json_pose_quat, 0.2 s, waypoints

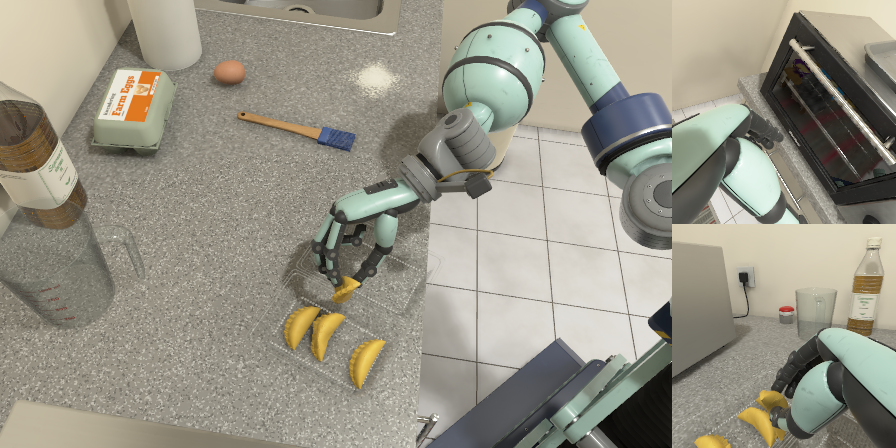R 424 -413 995, 51 37 -78, 76 -62 21, 14, tips 15 34 123, 24 61 125, 7 65 124, -10 41 61. L 568 96 1123, 0 -82 -58, -88 -27 39, 96, tips 15 12 123, 21 -106 124, 4 -106 125, -13 -107 122. Camera 672 -156 1613, -37 -44 -82, -80 59 5
{"right": {"position": [0.424, -0.413, 0.995], "rotation": [0.048, -0.837, -0.434, -0.330], "gripper": 0.014, "thumb": [0.015, 0.034, 0.123], "index": [0.024, 0.061, 0.125], "middle": [0.007, 0.065, 0.124], "ring": [-0.010, 0.041, 0.061]}, "left": {"position": [0.568, 0.096, 1.123], "rotation": [0.395, 0.762, -0.457, 0.234], "gripper": 0.096, "thumb": [0.015, 0.012, 0.123], "index": [0.021, -0.106, 0.124], "middle": [0.004, -0.106, 0.125], "ring": [-0.013, -0.107, 0.122]}}

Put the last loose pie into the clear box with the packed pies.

{"right": {"position": [0.434, -0.407, 0.992], "rotation": [0.044, -0.835, -0.436, -0.333], "gripper": 0.013, "thumb": [0.015, 0.035, 0.123], "index": [0.024, 0.060, 0.125], "middle": [0.007, 0.066, 0.124]}, "left": {"rotation": [0.395, 0.762, -0.457, 0.235]}}
